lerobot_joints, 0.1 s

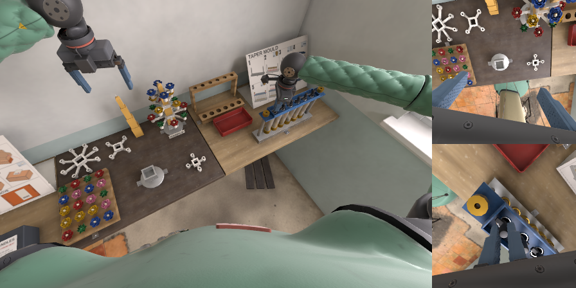R joints 60 62 -77 113 72 -82 -28, 672 -347 219, 0 0 -100, 98 -19 0, 12. L joints 75 60 -67 130 -90 102 -111, 588 251 471, 0 0 -100, 0 -100 0, 110. Torso joints 947. Base. Camera 132 -9 841, 52 -6 -85, -12 -99 0
{"right_j1.pos": 59.9, "right_j2.pos": 62.2, "right_j3.pos": -77.3, "right_j4.pos": 112.8, "right_j5.pos": 71.5, "right_j6.pos": -81.9, "right_j7.pos": -28.5, "right_grip.pos": 11, "left_j1.pos": 74.6, "left_j2.pos": 59.9, "left_j3.pos": -67.3, "left_j4.pos": 130.1, "left_j5.pos": -90.2, "left_j6.pos": 101.8, "left_j7.pos": -111.4, "left_grip.pos": 100, "t1.pos": 946.9, "forward.pos": 0.0, "left.pos": 0.0, "turn_left.pos": 0.0}

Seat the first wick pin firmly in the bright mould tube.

{"right_j1.pos": 59.6, "right_j2.pos": 62.2, "right_j3.pos": -77.0, "right_j4.pos": 112.8, "right_j5.pos": 71.3, "right_j6.pos": -81.9, "right_j7.pos": -25.3, "right_grip.pos": 0, "left_j1.pos": 74.6, "left_j2.pos": 59.9, "left_j3.pos": -67.3, "left_j4.pos": 130.1, "left_j5.pos": -90.2, "left_j6.pos": 101.8, "left_j7.pos": -111.4, "left_grip.pos": 100, "t1.pos": 946.9, "forward.pos": 0.0, "left.pos": 0.0, "turn_left.pos": 0.0}
